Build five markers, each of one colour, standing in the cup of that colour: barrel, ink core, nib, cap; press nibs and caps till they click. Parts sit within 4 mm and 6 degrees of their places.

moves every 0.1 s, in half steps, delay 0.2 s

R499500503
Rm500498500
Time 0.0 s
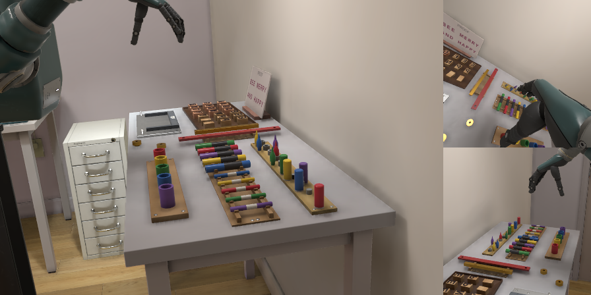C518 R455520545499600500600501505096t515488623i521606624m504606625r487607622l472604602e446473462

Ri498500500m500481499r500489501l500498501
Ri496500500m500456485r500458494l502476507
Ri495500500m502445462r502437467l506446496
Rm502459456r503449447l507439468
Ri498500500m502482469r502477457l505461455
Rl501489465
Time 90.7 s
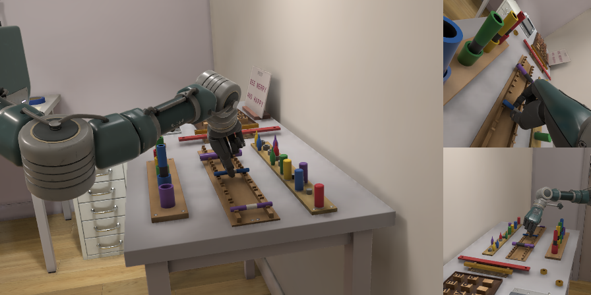C518 R495588485523597505481499598000t515537624i516557625m507544570r490540562l479540556e437548400

R493472492508514533500
R491470492508516533500m500500497r500501497l500501498
R489468491508516533500
R486468488509516535500m500500497l500501498
R485468486509516535500t502509497r499501498
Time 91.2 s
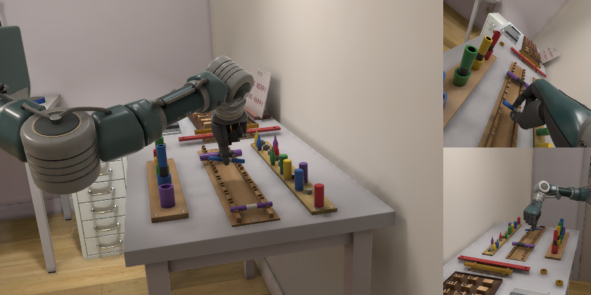C518 R493581483499599511494489599000t515537624i517556626m507544567r490540559l479540553e438547401

R483468487509514535500e498490492
R481468485508514533500m500501498r499501499l500501499
R478468484508516533500
R477468482509516535500
R476468485509514535500
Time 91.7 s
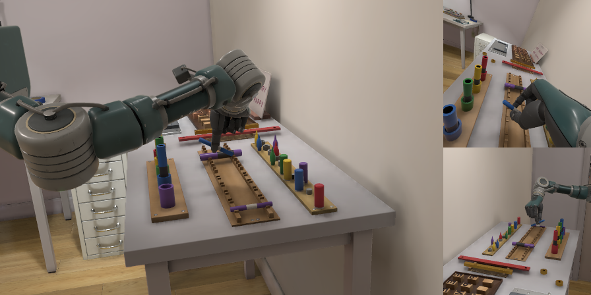C518 R488571479468592522515482597000t515537624i517556626m507544563r490542556l478542551e437545398

R476470483509514535500
R474470483509516535500
R474472483508516533500
R472476484508516533500
R472478484509516535500
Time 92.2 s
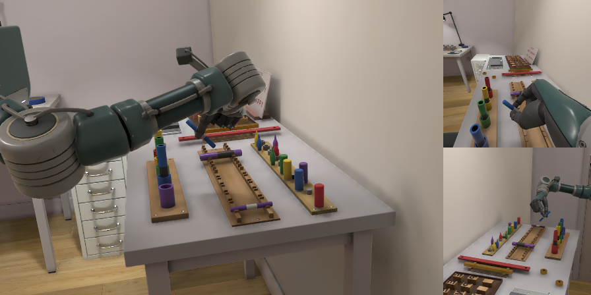C518 R481562475445575535535482592000t515537624i517556626m507545562r490542556l478542551e432545393

R472480484509514535500
R472482484508514533500e468500472
R470484484510516532500e465498469
R469490487511516534500
R469494487509514535500
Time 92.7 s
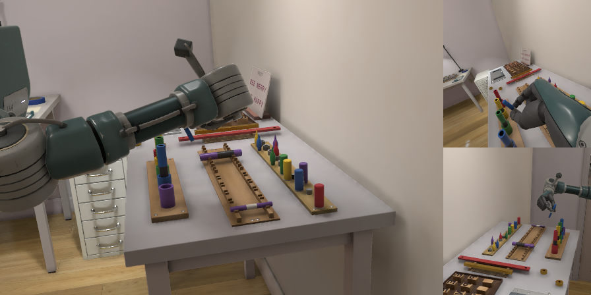C518 R473556470431552550552489585000t515537624i517556626m507545562r490542556l478542551e423546385

R471496488508514533500
R470500491507512527500
R468506493505508517500
R475506495502504508500
hold
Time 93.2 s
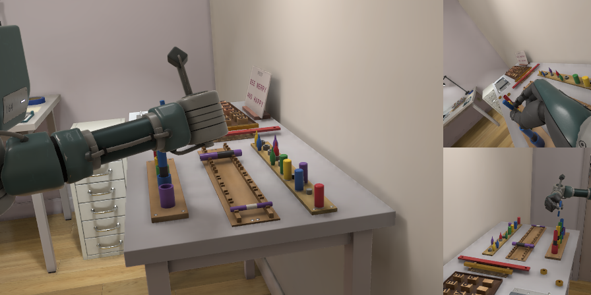C518 R465554467426527562564499577000t515537624i517556626m507545562r490542556l478542551e413547378

hold
R499500503
hold
hold
R499500503499500503500
